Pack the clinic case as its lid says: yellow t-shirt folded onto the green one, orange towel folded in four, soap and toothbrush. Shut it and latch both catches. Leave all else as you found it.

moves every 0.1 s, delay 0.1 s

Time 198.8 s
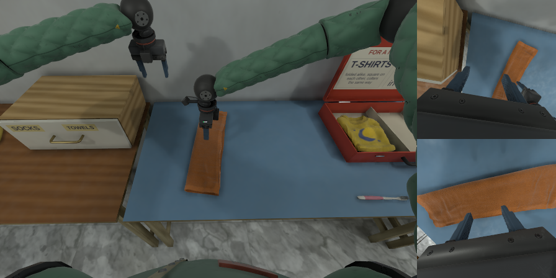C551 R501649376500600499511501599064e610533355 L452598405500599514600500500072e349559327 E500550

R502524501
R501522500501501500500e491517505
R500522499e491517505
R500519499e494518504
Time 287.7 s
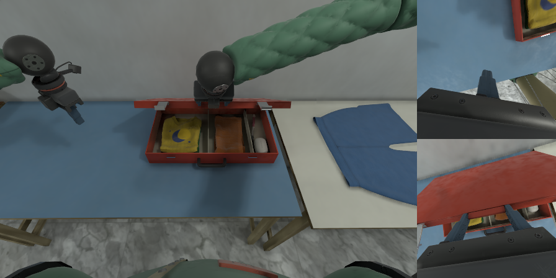C551 R506605369500584554600500500080e625516346 L397608353500600500587500450000e311557261 E500550

R501528481
R501529482e490520511
R501527484500500500500e489518510
R501526487501500500500e491519509
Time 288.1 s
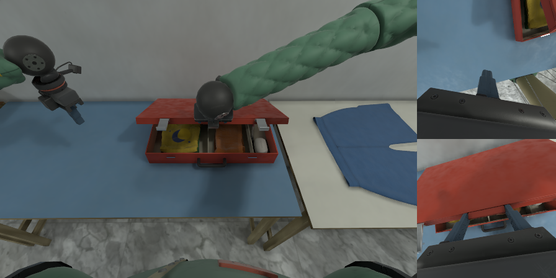C551 R506618361500583555600500500080e621524350 L397608353500600500587500450000e311557261 E500550

R501524489e492519508
R501522490e493519507
R501518492e493517506
R501517493500500500500e495514506
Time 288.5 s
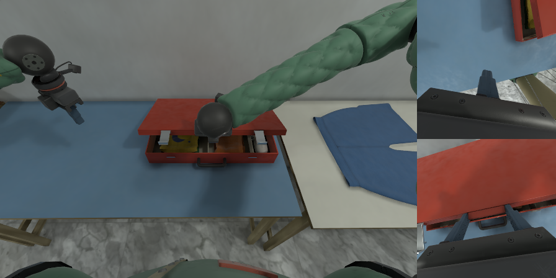C551 R506628357500583556600500500080e618531353 L397608353500600500587500450000e311557261 E500550

R501514495
R501512495500500500500
R501510496
R501507497
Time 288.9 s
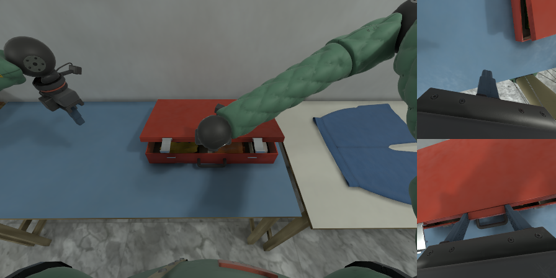C551 R506634355500583556600500500080e616537355 L397609353500600500587500450000e311557261 E500550

R501504498500500500500
R501501499
hold
hold
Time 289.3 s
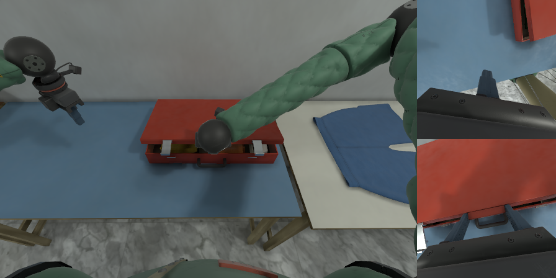C551 R506636355500583556600500500080e616538355 L397609353500600500587500450000e311557261 E500550

R501499499
R501501499
R501503499
R501504499
R501504499e496503501
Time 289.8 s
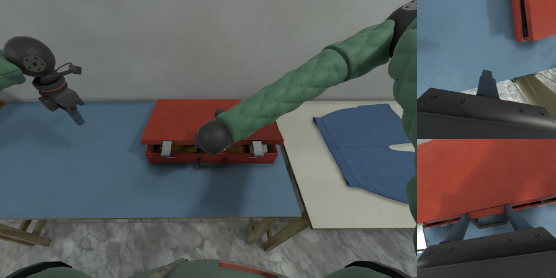C551 R506637355500582557600500500080e616540355 L397609353500600500587500450000e311557261 E500550

R501504499e496503501
R501504499e497504501
R501504499e497504502 Le500497505
R501504499
